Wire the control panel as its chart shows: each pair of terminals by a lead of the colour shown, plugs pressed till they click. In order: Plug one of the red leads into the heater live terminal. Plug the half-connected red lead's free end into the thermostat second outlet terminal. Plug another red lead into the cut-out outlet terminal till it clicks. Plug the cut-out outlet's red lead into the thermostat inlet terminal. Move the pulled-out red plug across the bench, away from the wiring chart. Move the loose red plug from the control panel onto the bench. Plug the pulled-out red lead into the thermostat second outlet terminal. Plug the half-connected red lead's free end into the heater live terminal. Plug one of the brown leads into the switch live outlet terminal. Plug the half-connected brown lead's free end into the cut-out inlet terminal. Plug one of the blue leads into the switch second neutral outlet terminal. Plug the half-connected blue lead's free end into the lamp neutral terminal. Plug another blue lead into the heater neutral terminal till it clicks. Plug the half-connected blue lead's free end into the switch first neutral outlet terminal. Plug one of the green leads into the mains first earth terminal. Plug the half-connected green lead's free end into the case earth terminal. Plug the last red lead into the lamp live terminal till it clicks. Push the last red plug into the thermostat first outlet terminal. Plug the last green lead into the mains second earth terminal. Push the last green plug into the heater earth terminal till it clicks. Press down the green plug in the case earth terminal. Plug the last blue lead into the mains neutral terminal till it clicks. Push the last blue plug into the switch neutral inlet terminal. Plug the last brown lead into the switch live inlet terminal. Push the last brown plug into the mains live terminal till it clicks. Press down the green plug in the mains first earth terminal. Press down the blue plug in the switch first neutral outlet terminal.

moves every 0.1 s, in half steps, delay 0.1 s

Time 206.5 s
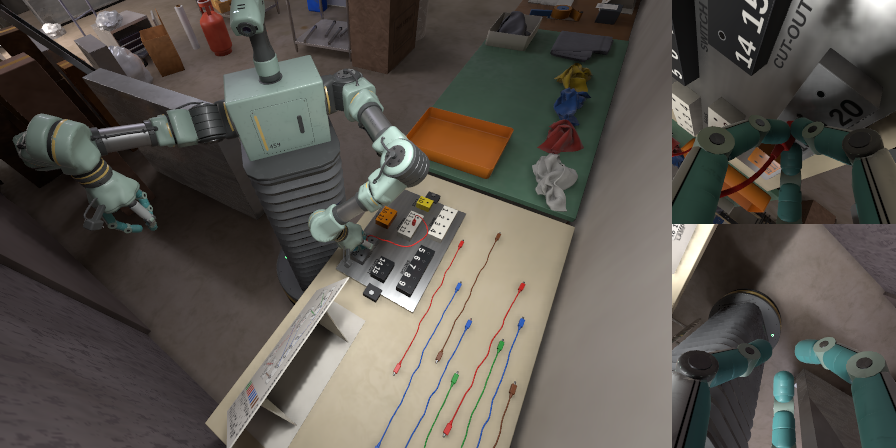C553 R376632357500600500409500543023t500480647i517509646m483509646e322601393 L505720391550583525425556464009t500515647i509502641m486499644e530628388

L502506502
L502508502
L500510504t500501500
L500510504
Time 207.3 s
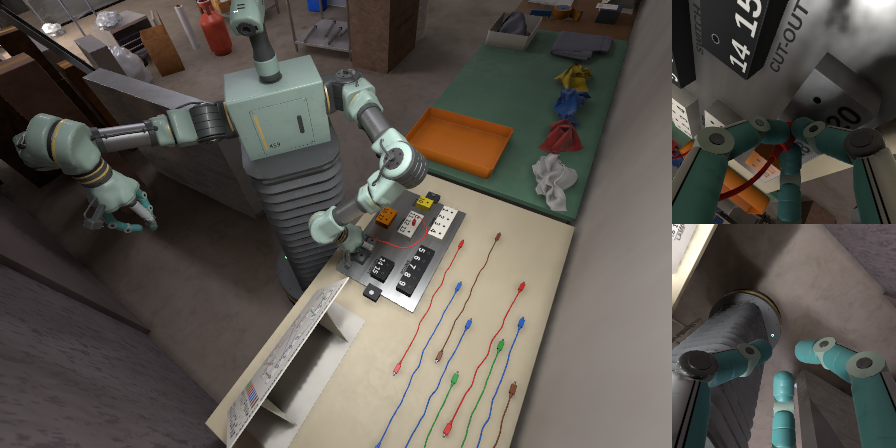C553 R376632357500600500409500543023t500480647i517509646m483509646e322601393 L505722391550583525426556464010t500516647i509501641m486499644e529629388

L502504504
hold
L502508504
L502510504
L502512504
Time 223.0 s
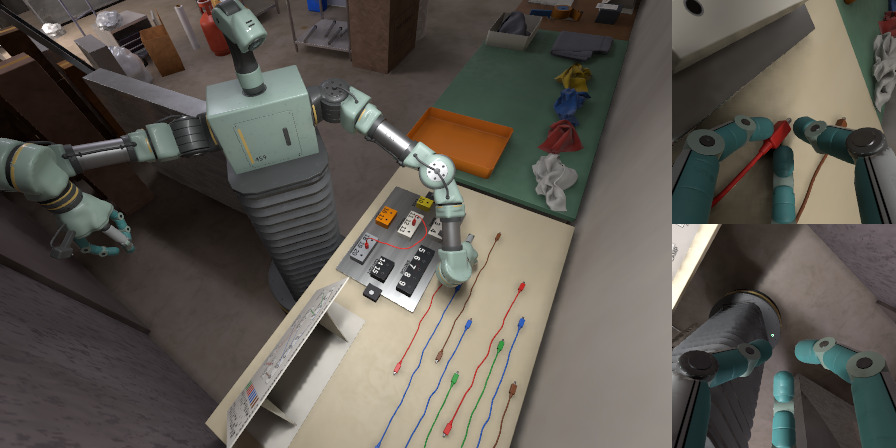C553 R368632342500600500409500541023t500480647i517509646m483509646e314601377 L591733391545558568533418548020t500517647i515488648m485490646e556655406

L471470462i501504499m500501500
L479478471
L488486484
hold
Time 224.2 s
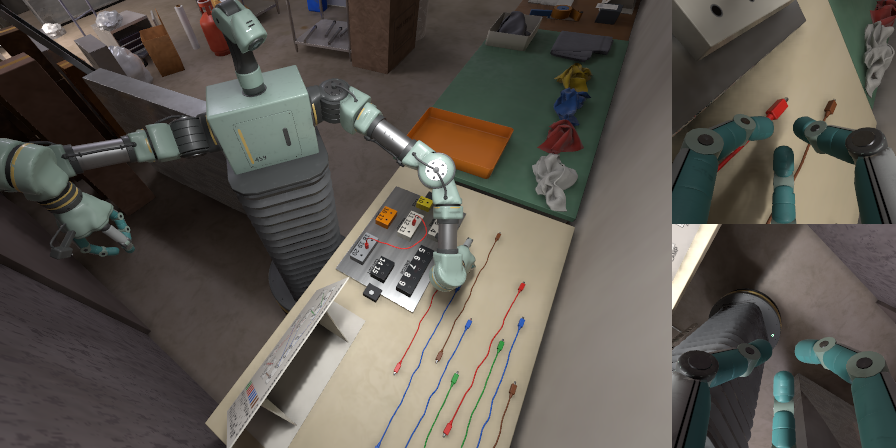C553 R368632342500600500409500541023t500480647i517509646m483509646e314601377 L587728384550558564535419546020t500517647i516491647m485491647e555651403

L501498501500502500500
hold
hold
L509500516
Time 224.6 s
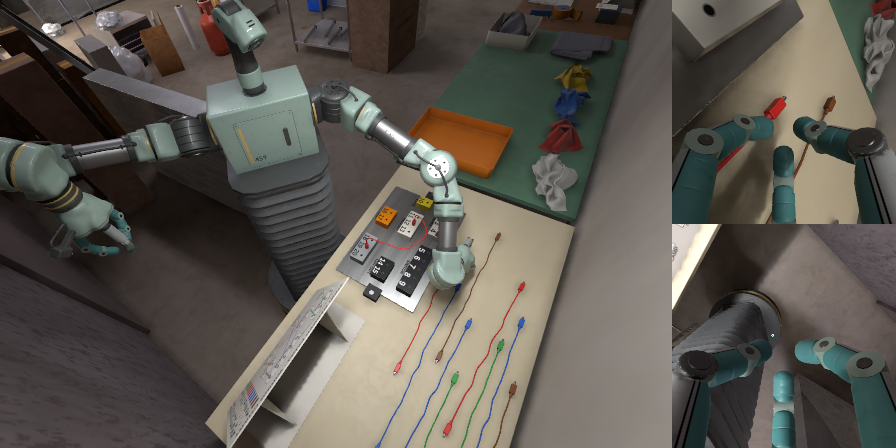C553 R368632342500600500409500541023t500480647i517509646m483509646e314601377 L587728384551558563537419546020t500517647i516491647m485491647e555650404

L517502530
L528506545
L530512548
L524518538
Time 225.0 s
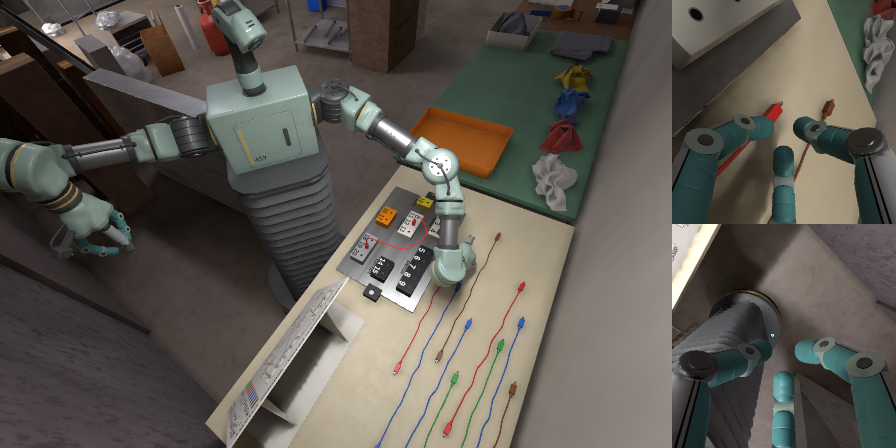C553 R368632342500600500409500541023t500480647i517509646m483509646e314601377 L590729388551558563537419545020t500517647i516491647m485491647e558650408

L515522522
L507520510
L503516503
L503518500
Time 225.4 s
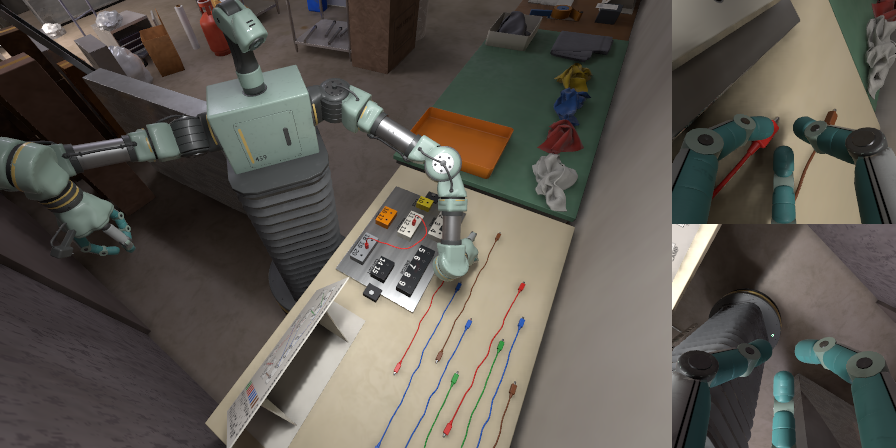C553 R368632342500600500409500541023t500480647i517509646m483509646e314601377 L593732392551558563536419545019t500517647i516491647m485491647e559653409

L504520499
L506518500
hold
L501506501500502500500
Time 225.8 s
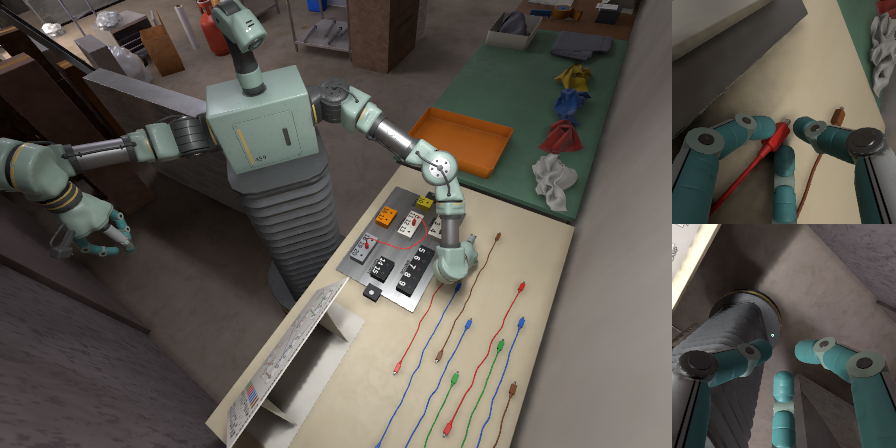C553 R368632342500600500409500541023t500480647i517509646m483509646e314601377 L593735391551558563536419545018t500517647i515493646m485493646e557655409

Li499496501
Lm499496502
Li499494501
L503502503m498494502
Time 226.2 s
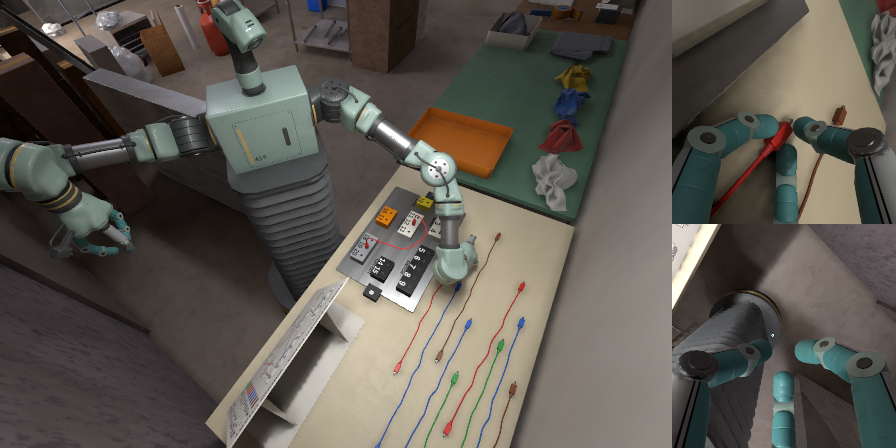C553 R368632342500600500409500541023t500480647i517509646m483509646e314601377 L593735391552558563537419545017t500517647i516495646m486494646e557655408

L504502502i499493501
L507502499i499492502m498493503
L509502498i499492502m497493503
L509504498i498491502m496492503
Li498491501
Li497490501m494492503
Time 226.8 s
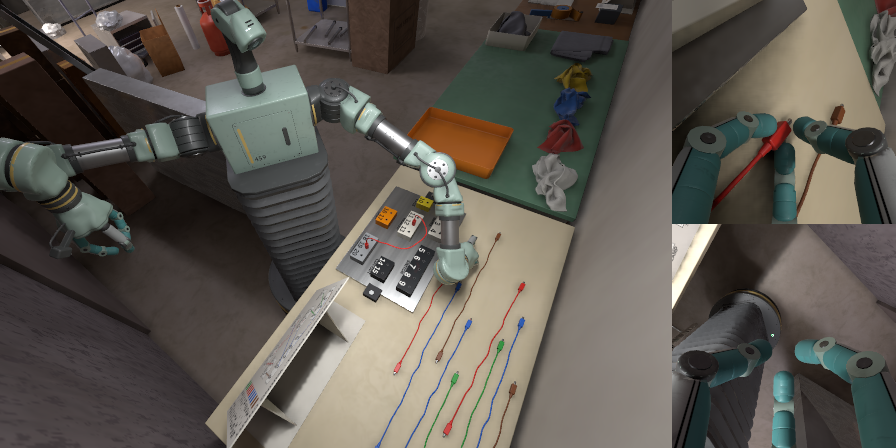C553 R368632342500600500409500541023t500480647i517509646m483509646e314601377 L594735391552558563537419545017t500517647i516494647m488493646e556656408

Lm494491503
Li497489501m493491503
hold
Lt500498500i490503499m508504499
Li483506491m516508490
Li485506492
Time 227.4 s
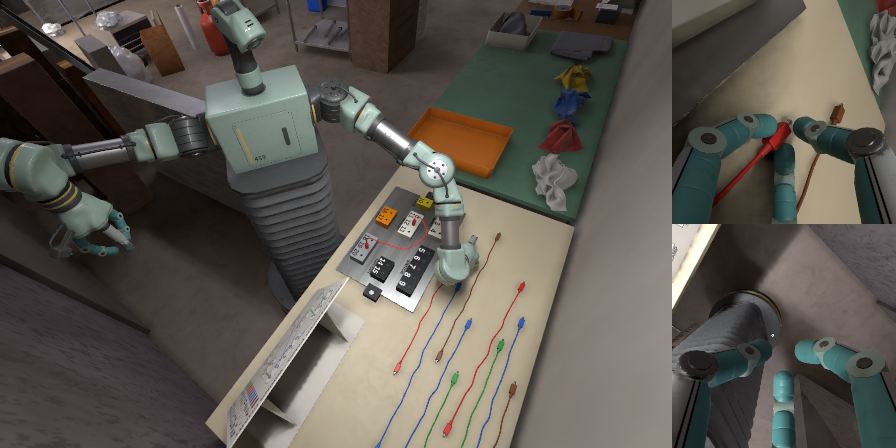C553 R368632342500600500409500541023t500480647i517509646m483509646e314601377 L594735390552558563537419545013t500516647i513496647m489495646e556656407

Li487502493m513504492
Li487499495m512500494
Li487498495
hold
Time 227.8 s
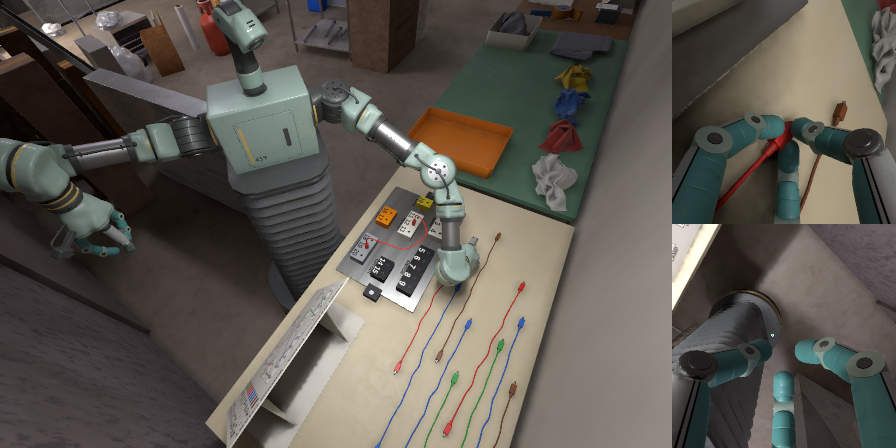C553 R368632342500600500409500541023t500480647i517509646m483509646e314601377 L595736390552558563537419545010t500515647i513499645m490498644e556656408

hold
hold
hold
Li483505490m516506490
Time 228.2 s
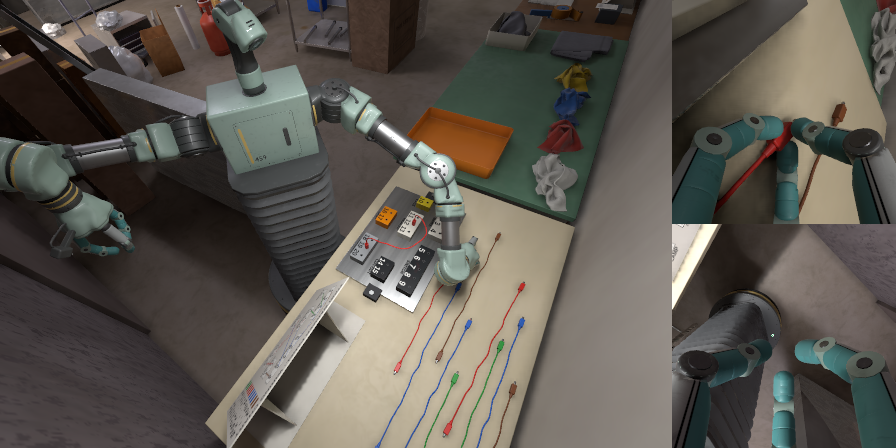C553 R368632342500600500409500541023t500480647i517509646m483509646e314601377 L594736391552558563537419545010t500515647i513498645m490498644e556656408

hold
hold
Li483503492m516503491
Lt500500499i483502492
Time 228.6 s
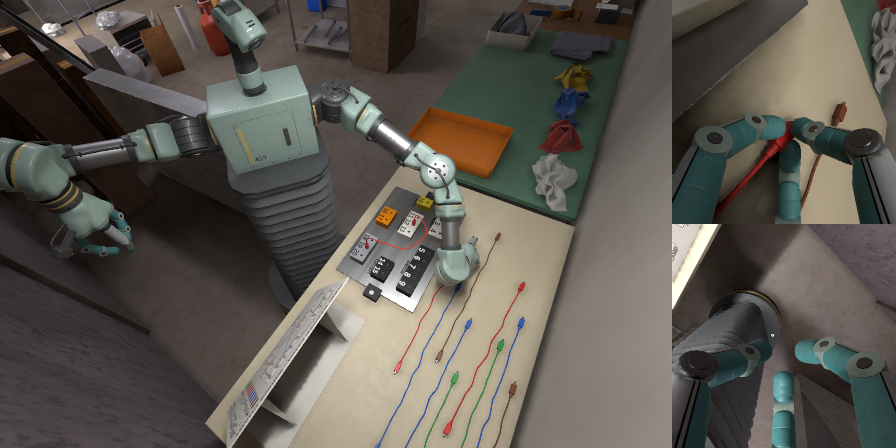C553 R368632342500600500409500541023t500480647i517509646m483509646e314601377 L594736390552558563537419545009t500516647i512500644m490500643e556656408

Lt500499499
hold
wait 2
L493482501
L485470498
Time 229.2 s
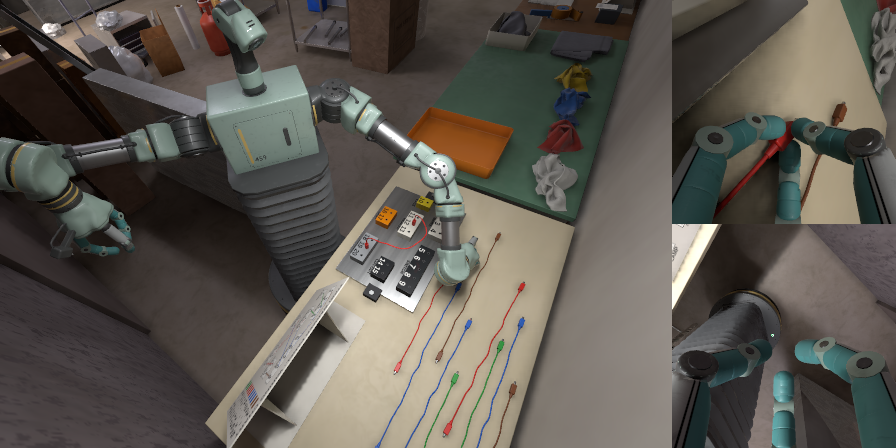C553 R368632342500600500409500541023t500480647i517509646m483509646e314601377 L594736391552558563537419545009t500516646i512500644m490500643e556656408

L474458486
L466458474
L463464469500498500500
L470474470
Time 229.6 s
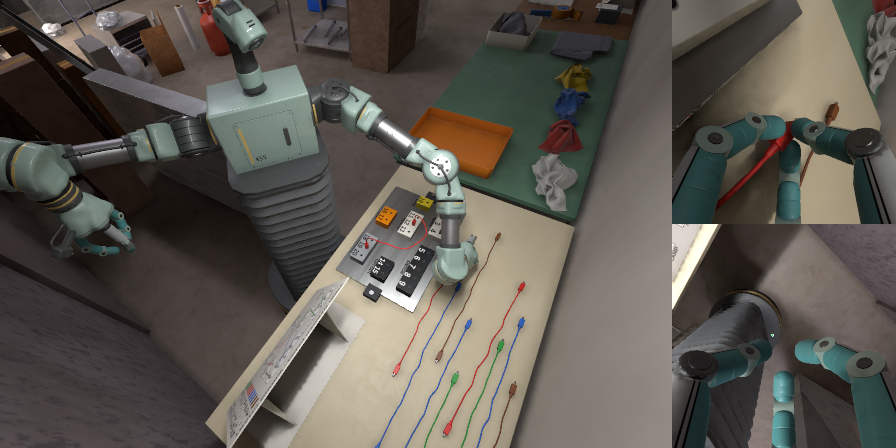C553 R368632342500600500409500541023t500480647i517509646m483509646e314601377 L591731389552558563537419545009t500516646i512500644m490500643e557652407

L481482482
L490490493
hold
hold
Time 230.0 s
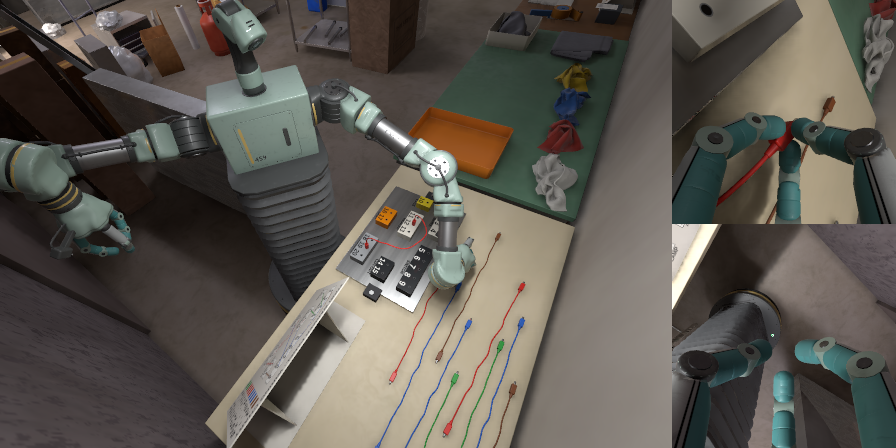C553 R368632342500600500409500541023t500480647i517509646m483509646e314601377 L587728385551558563536419545009t500516646i512500644m490500643e555650404

hold
hold
L499482501499500501500
L499462501496500504500
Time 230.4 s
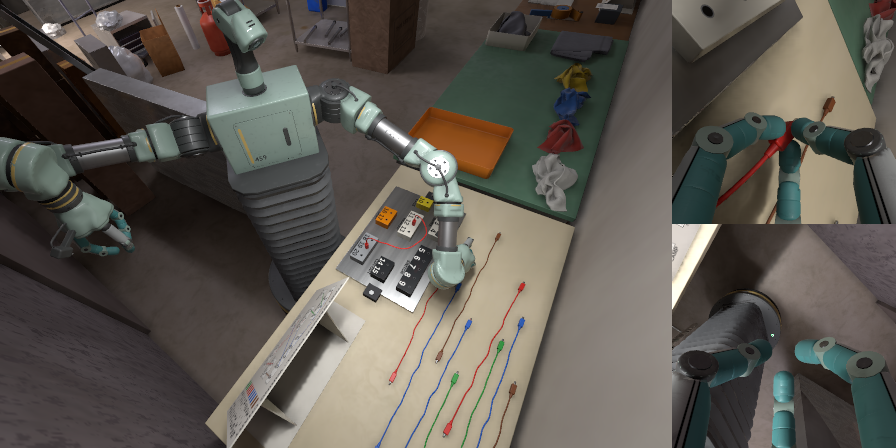C553 R368632342500600500409500541023t500480647i517509646m483509646e314601377 L587728385551558563536419545009t500516646i512500644m490500643e555650404

L500434503487502509500
L501414504478504517500
L503398506469504526500
L500392506465504530500
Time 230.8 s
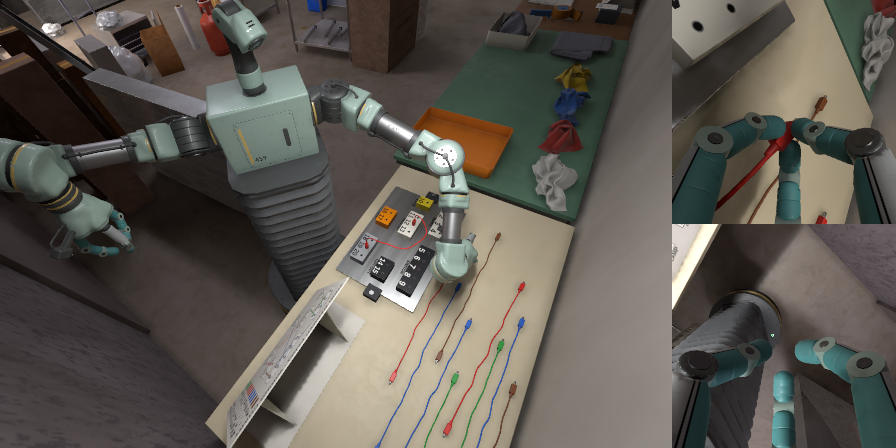C553 R368632342500600500409500541023t500480647i517509646m483509646e314601377 L587718384549565558542424550009t500516646i512500644m490500643e564639412

L484394504463504531500
L466402501465506532500
L441418497465506532500
L422438492465506532500
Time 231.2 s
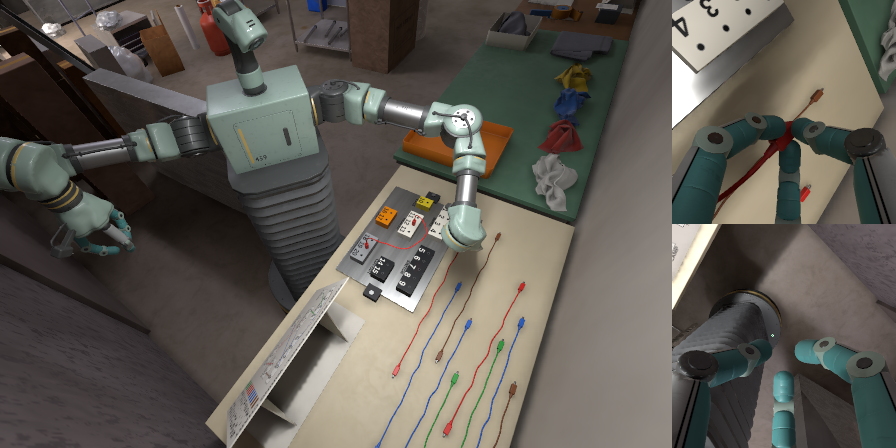C553 R368632342500600500409500541023t500480647i517509646m483509646e314601377 L585705384539581544553441561009t500516646i512500644m490500643e571630423

L407458490463506534500
L401472490463506534500
L397484491464504535500
L397490491464504535500
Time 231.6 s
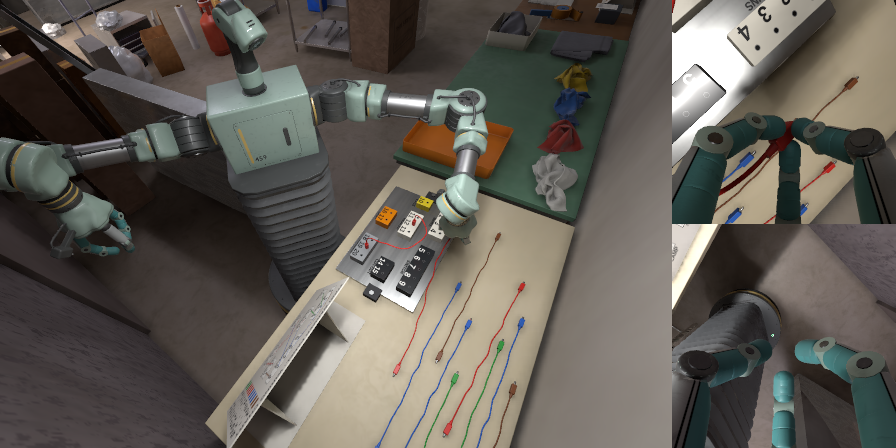C553 R368632342500600500409500541023t500480647i517509646m483509646e314601377 L572697382525594525564465568009t500516646i512500644m490500643e575628434

L396494493466504537500
L397496491464506535500
L396498490466506537500
L396500490466506537500
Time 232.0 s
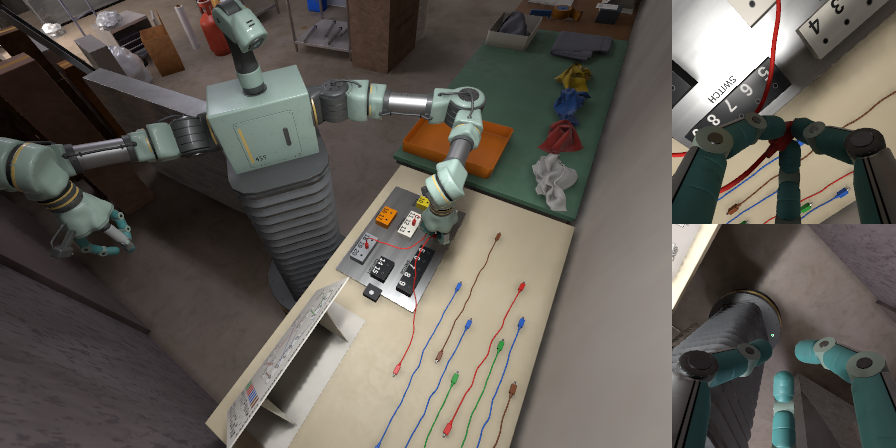C553 R368632342500600500409500541023t500480647i517509646m483509646e314601377 L553696380505600504570494571009t500516646i512500644m490500643e577632443

L396502490466506537500
L397508491466506537500
L400520491466506537500
L407536490466506537500
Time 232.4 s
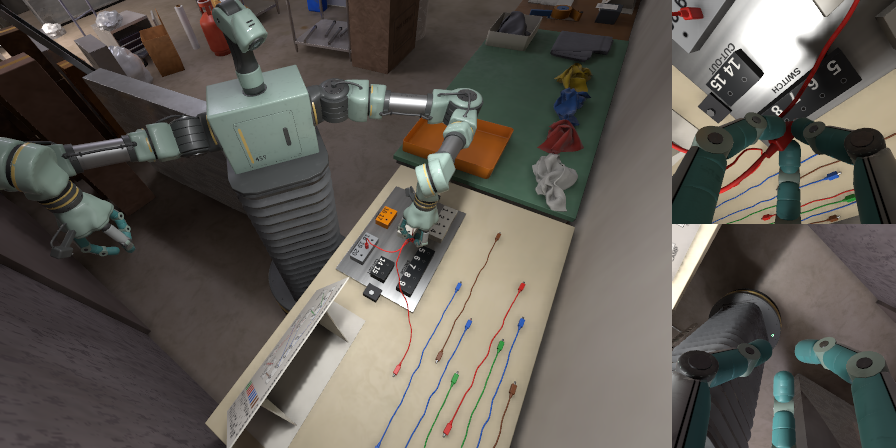C553 R368632342500600500409500541023t500480647i517509646m483509646e314601377 L536697377486598486572520567009t500516646i512500644m490500643e577637449

L425558495467506538500
L448574496467504535500
L472584502476504527500
L487582501484502518500e496530517
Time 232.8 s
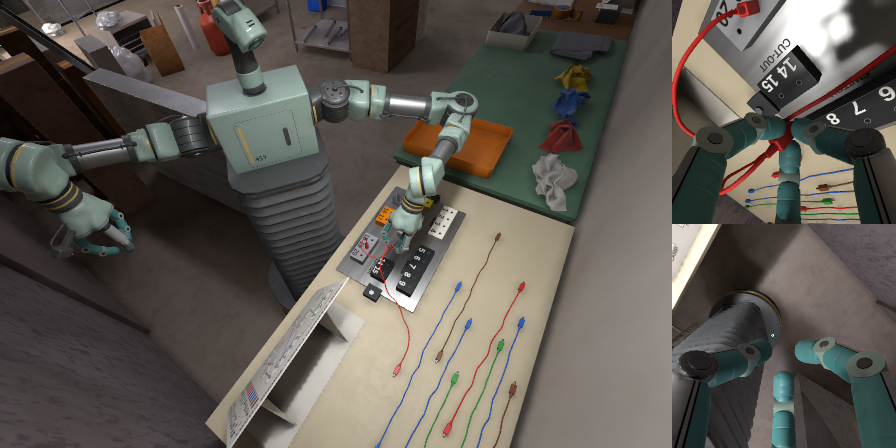C553 R368632342500600500409500541023t500480647i517509646m483509646e314601377 L525704376468591472568542560009t500516646i512500644m490500643e577642453

L497568503
L499552501
L498532504
hold
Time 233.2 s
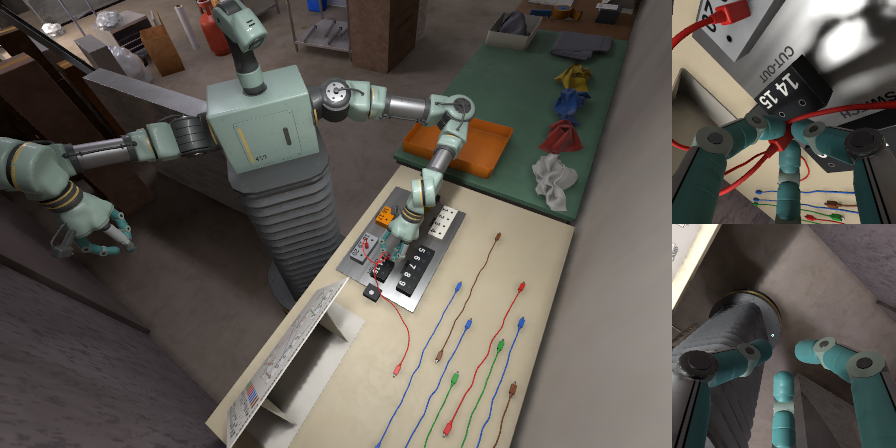C553 R368632342500600500409500541023t500480647i517509646m483509646e314601377 L523716375461586466565551556009t500516646i512500644m490500643e577646456

L500504503
hold
hold
hold
L497504500501500507500
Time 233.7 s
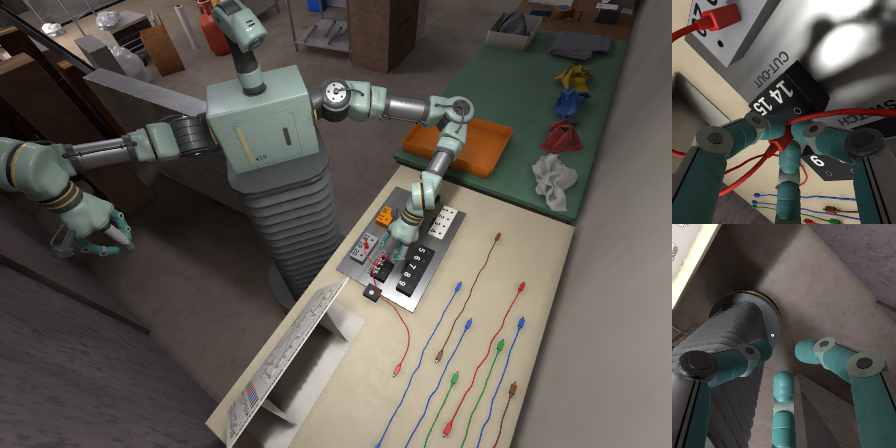C553 R368632342500600500409500541023t500480647i517509646m483509646e314601377 L523718375461586466565551556009t500516646i512500644m490500643e576647455

L499508499501500513500
L499514499501500518500
L501514499501500518500
L501510499499500514500
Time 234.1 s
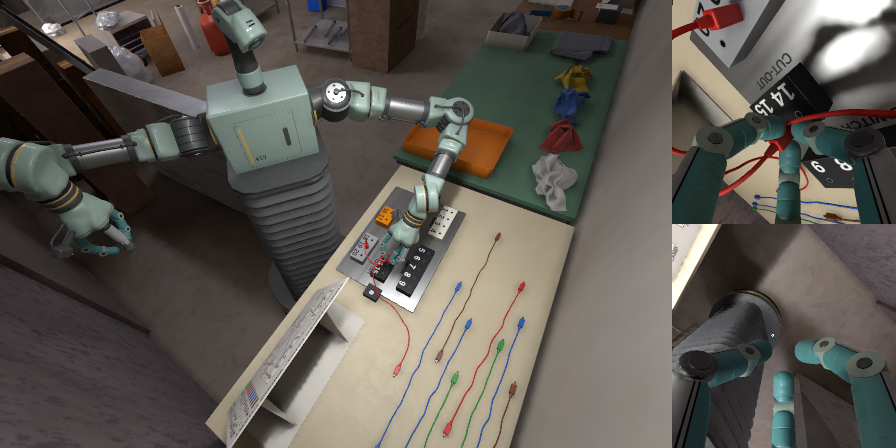C553 R368632342500600500409500541023t500480647i517509646m483509646e314601377 L523720375456583467561555556009t500516646i512500644m490500643e576647455

L500506500
L499504501
L499504501
L499506501
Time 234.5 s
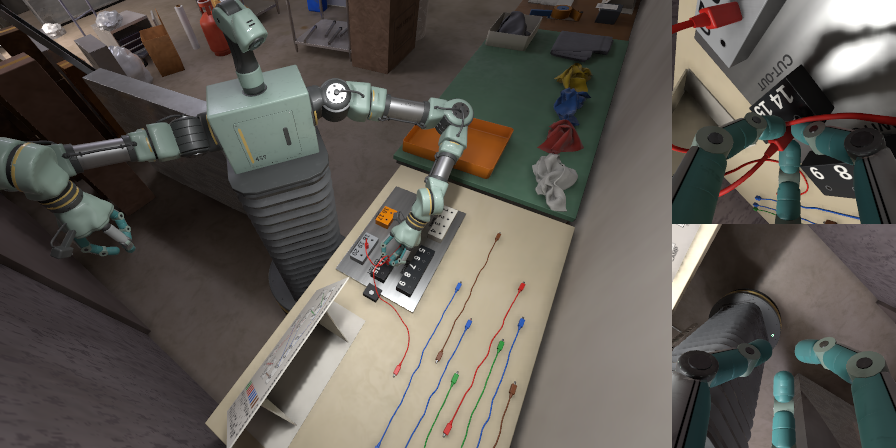C553 R368632342500600500409500541023t500480647i517509646m483509646e314601377 L523721375452581467559558556009t500516646i512500644m490500643e576649456

L499508501
L500510503t500500501
L500512503
hold
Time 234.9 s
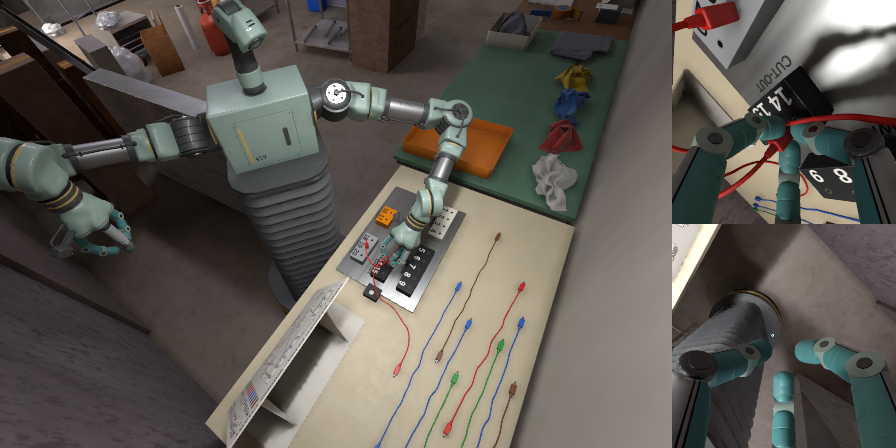C553 R368632342500600500409500541023t500480647i517509646m483509646e314601377 L523722374452581466559558556009t500515647i512499644m490500643e576649455

hold
hold
Lt500500499
hold
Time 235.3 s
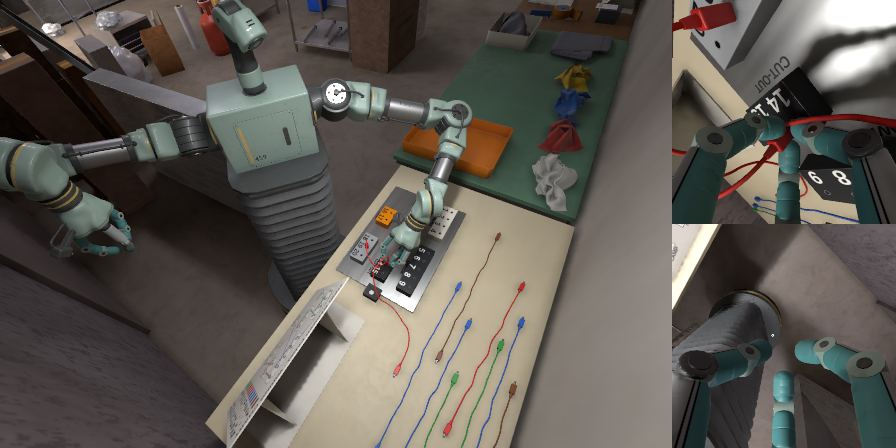C553 R368632342500600500409500541023t500480647i517509646m483509646e314601377 L523723374452581466559558556009t500515647i512499644m490499643e576650455

hold
hold
L501508504t500500501
L500512506
L501514507t500499501
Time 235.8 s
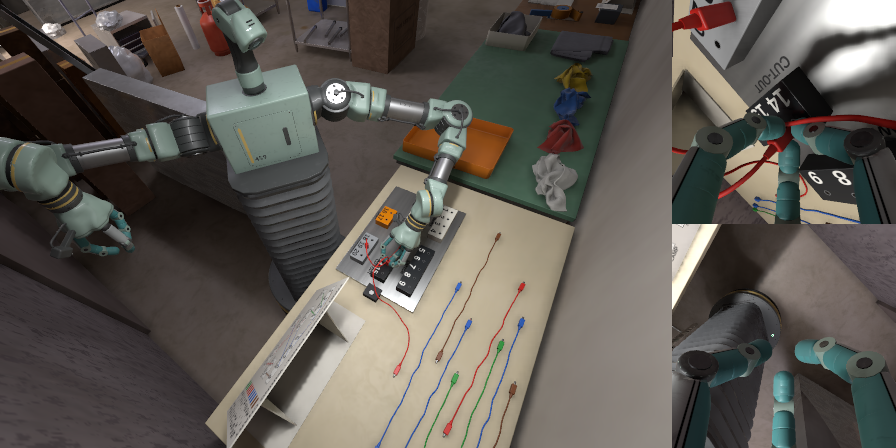C553 R368632342500600500409500541023t500480647i517509646m483509646e314601377 L523723374452581466559558556009t500516647i512499644m490499643e576650455

L501514507t500499500
L500514506
L500514506
hold
hold
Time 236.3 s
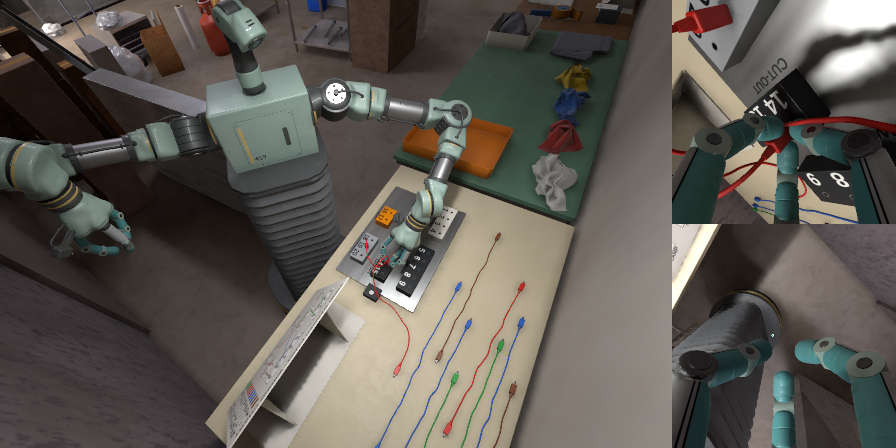C553 R368632342500600500409500541023t500480647i517509646m483509646e314601377 L523724375452581466559559556008t500514647i512498645m490498643e576650456

L498506504t500508500i508491502m490490504
L498500504503500497500t500510500i509490503m489488505
L496492501509500489500t500511501i509489503m487488505
L494482500515500478500t500512502i504495501m494496502
L494480500521500470500t500511503i499500500m500501500
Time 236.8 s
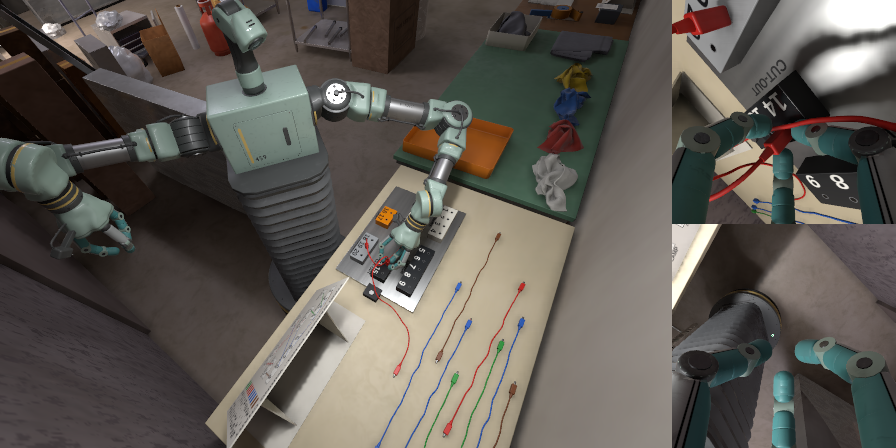C553 R368632342500600500409500541023t500480647i517509646m483509646e314601377 L523723375454583468560556557028t500518645i520488647m480487648e576649454

L493478498524500464500m503503499
L493478495523502463500
L495478494524502461500t500497500
L495478494524502461500t500494500
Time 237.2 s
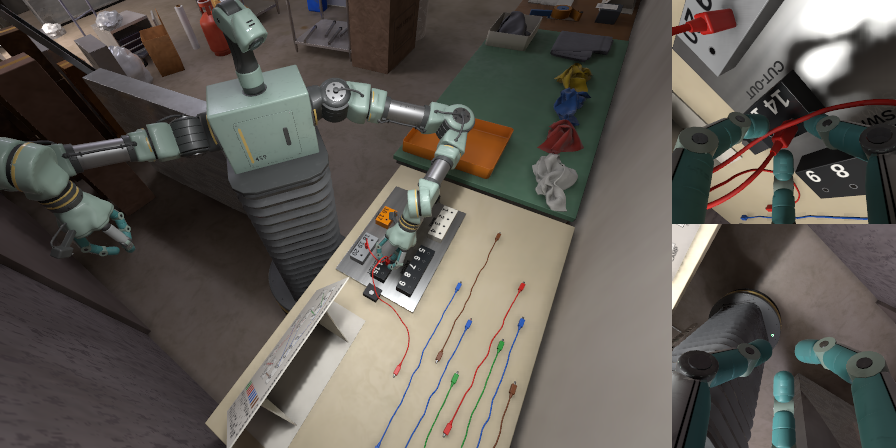C553 R368632342500600500409500541023t500480647i517509646m483509646e314601377 L522721375467592478568539562031t500527647i519489647m481489647e575649447

L495478494524502461500e481482409
L493478495524502464500e476474403
L494478497523502466500e476476411
L496484498517502474500e479484433
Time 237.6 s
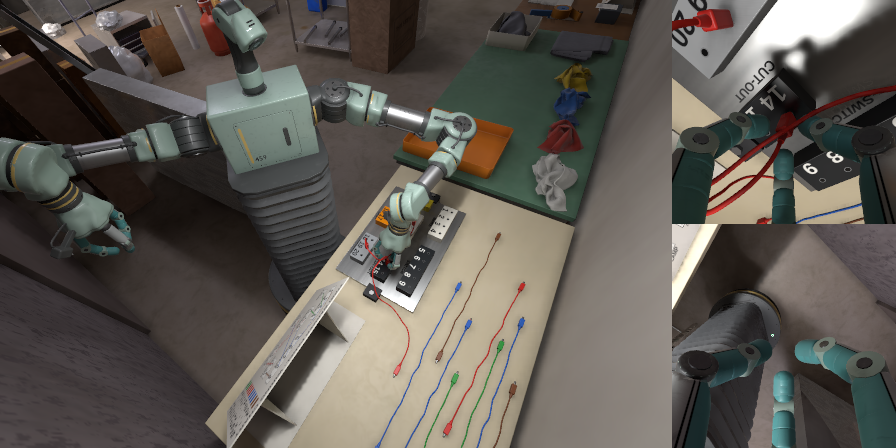C553 R368632342500600500409500541023t500480647i517509646m483509646e314601377 L522719374487599490574516565027t500522647i518489647m482489647e573646434

Le486488458
hold
hold
hold
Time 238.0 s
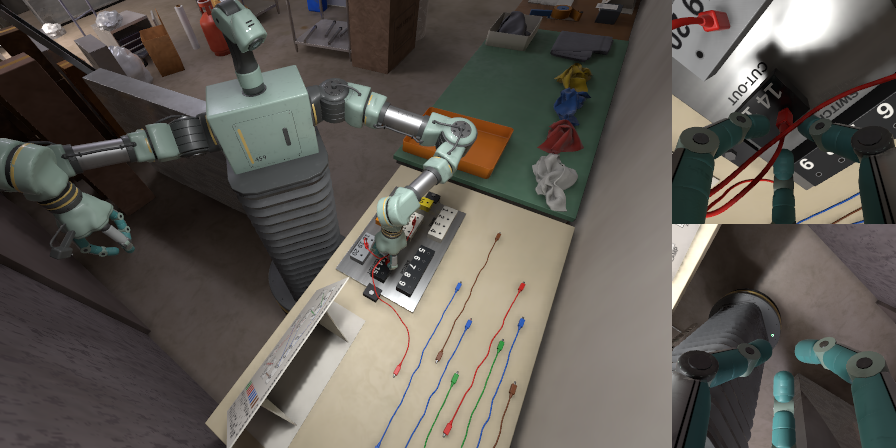C553 R368632342500600500409500541023t500480647i517509646m483509646e314601377 L522717374498600498576503565027t500521647i518489647m482489647e570643426

hold
hold
L499500501t500494500i495503500m505503500
L498502504
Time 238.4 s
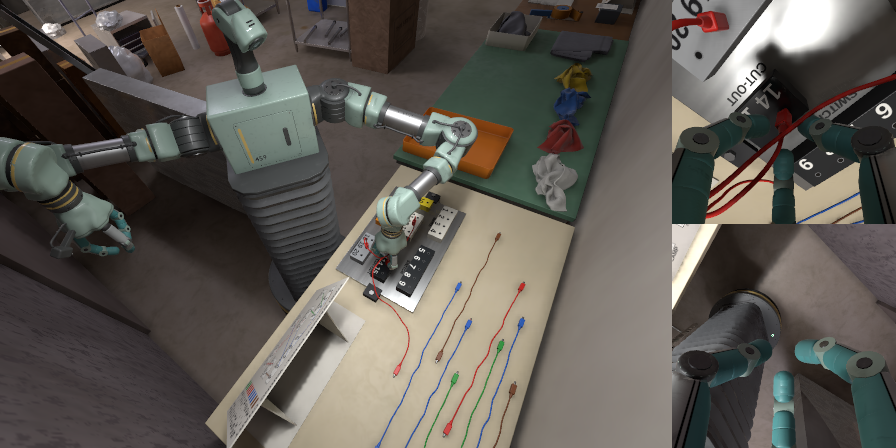C553 R368632342500600500409500541023t500480647i517509646m483509646e314601377 L522717374498600498576503565026t500521647i518489647m482489647e570643426

Lt500494500i495503500m505503500
Lt500494499i495503499m505503499
L500500503t500496498i496503498m504503498
Lt500489494i486508492m514508492
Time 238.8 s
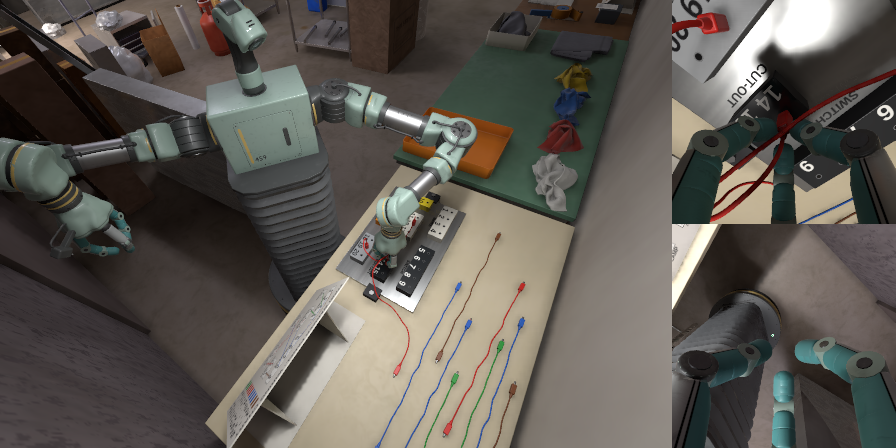C553 R368632342500600500409500541023t500480647i517509646m483509646e314601377 L522717374498600498576503565010t500512646i511493646m489493646e570644426

L500500503t500498499i497502499m503502499
L501498504t500492497i490506495m509505495
L501500504t500486493i482510488m517510488
Lt500482490i478512484m521512484
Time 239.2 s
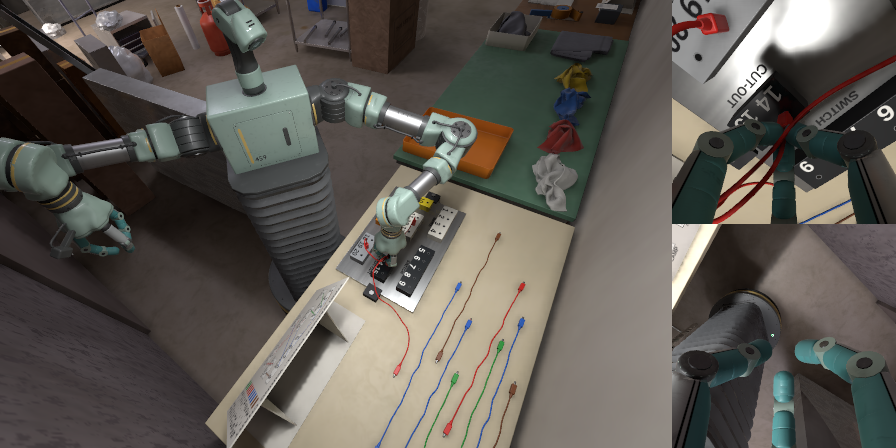C553 R368632342500600500409500541023t500480647i517509646m483509646e314601377 L522718374498600498576503565001t500508645i507496644m492496644e570644426

Lt500485491i481511486m519511486
Lt500487492i483510488m517510488
Lt500489494i485509490m515509490
Lt500490494i486508491m514508491
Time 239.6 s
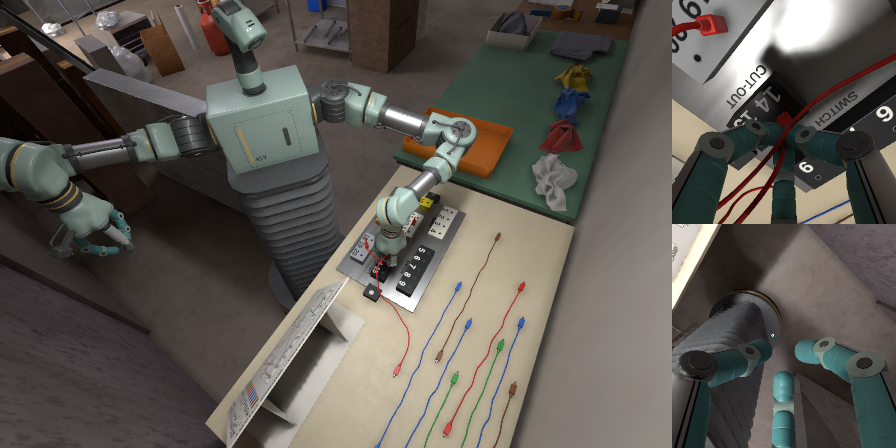C553 R368632342500600500409500541023t500480647i517509646m483509646e314601377 L522718374498600498576503565001t500508645i507496644m493496644e570644426

Lt500490495i487508492m513507492
Lt500491495i488507492m512507492
Lm512507493
Li488507493
Li489507493m511506493
L503500503t500492496m511506494
L503502503
L501506504i490506494m510506494
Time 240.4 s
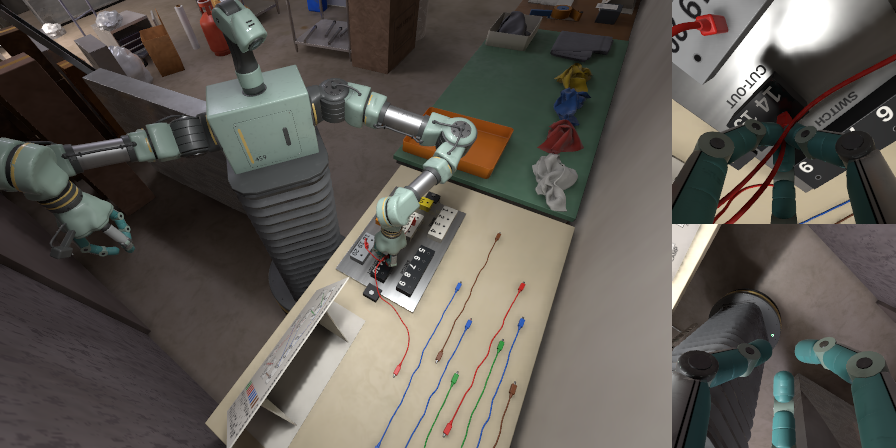C553 R368632342500600500409500541023t500480647i517509646m483509646e314601377 L522718374498600498576503565001t500508645i508496645m492496644e570644426

L500512503
L500520503
L500526503t500493496
L501532504
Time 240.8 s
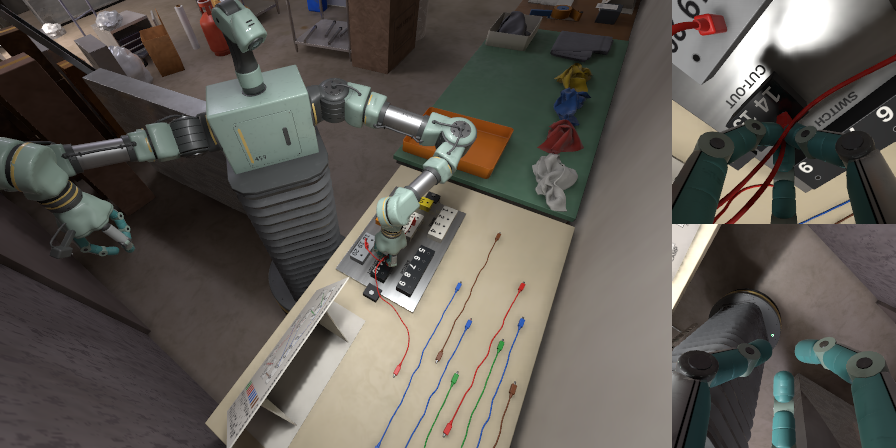C553 R368632342500600500409500541023t500480647i517509646m483509646e314601377 L522718374498600497576503565001t500508645i508495644m492496644e570644426

L501532504t500492496
L501526504t500491496i488507493m512506493
L501520504t500488494i485509491m515508491
L501510504t500486493i483510489m517510489
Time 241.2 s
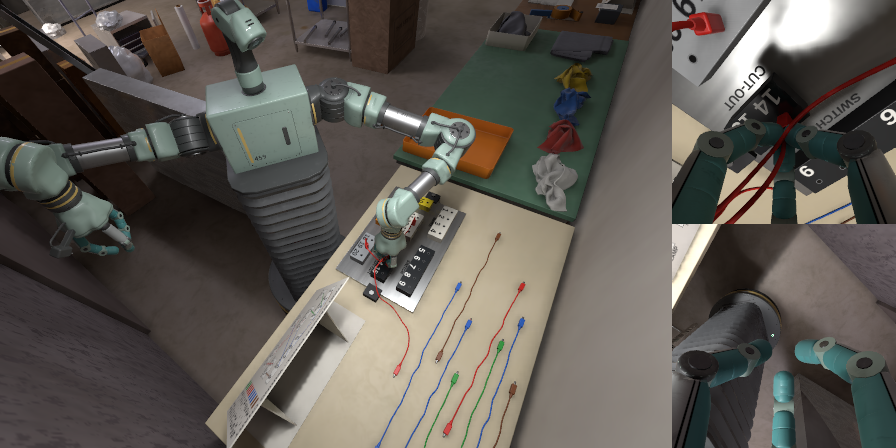C553 R368632342500600500409500541023t500480647i517509646m483509646e314601377 L522719374498600497576503565001t500508644i507496644m493496644e570645426

L501502504i482510488m518510488
L501498504
L501496504m517510489
Lt500487493i483510489
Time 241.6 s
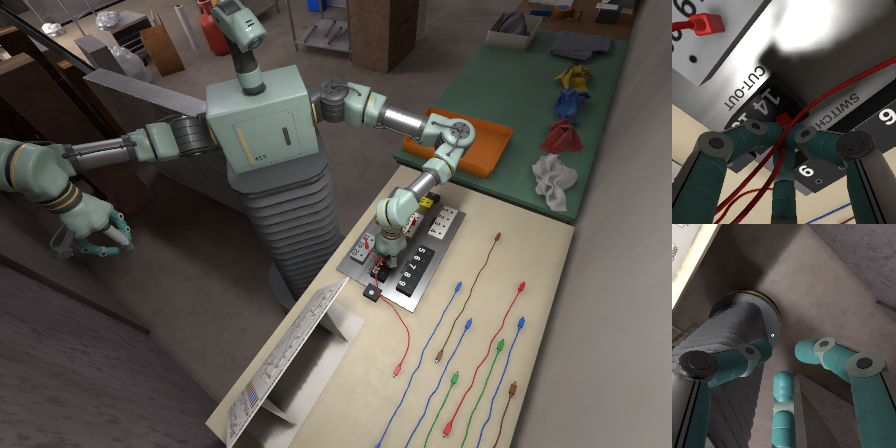C553 R368632342500600500409500541023t500480647i517509646m483509646e314601377 L522719374498600498576503565001t500508644i507495644m493496644e570645426

Lt500488494i484510490m516509490
Lt500489494i485509491m514509491
Lt500490495i487508492m513508492
Lt500491495i488507493m512507493
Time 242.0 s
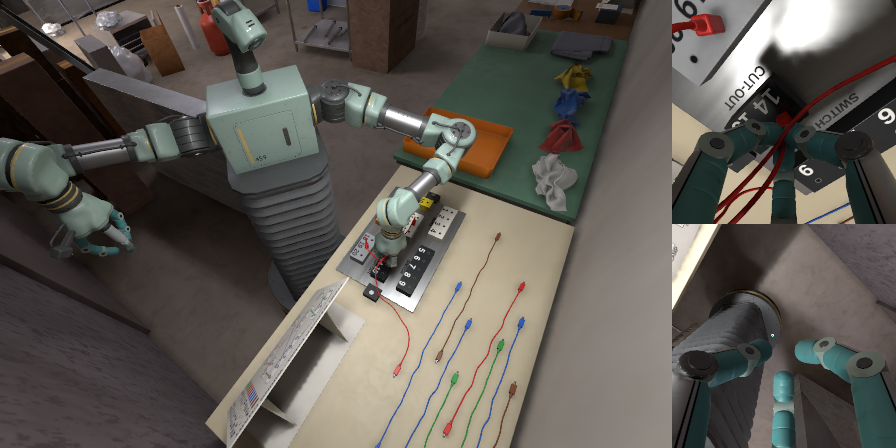C553 R368632342500600500409500541023t500480647i517509646m483509646e314601377 L522719374498600498576503565001t500508645i507495645m492496645e570645426

Lt500492496i489506494m511506494
L500498503t500496497i494504496m506504496
L500494503t500504500i502499500m498499500
L500482503t500509502i507496502m493496502
L501464504t500510502i508496502m492495502
L503444503500506500500
